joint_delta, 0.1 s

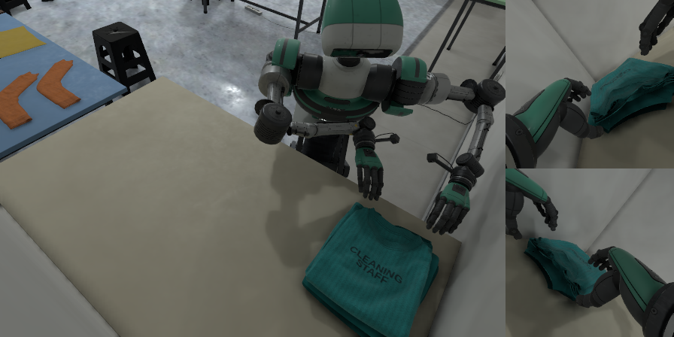R joints 103 0 -104 121 10 -110 107, 425 139 97, 64 8 -77, 76 11 64, 73, tips 15 4 124, 21 91 125, 4 93 125, -12 91 121, -28 93 108. L joints 118 112 -118 131 112 -7 -36, 491 313 94, 58 -27 -77, -70 33 -64, 73, tips 15 -4 124, 21 -91 126, 4 -94 125, -12 -91 121, -28 -93 108. Torso joints 156. Base. Camera 1077 -118 852, -65 -11 -75, -22 97 5

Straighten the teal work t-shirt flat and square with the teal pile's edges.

R502508496500491513502492t500505500i500495500m500495500r500495500l500496501 L509498487499504507492493t500497500i500503500m500505500r500504500l500506501 B500500500
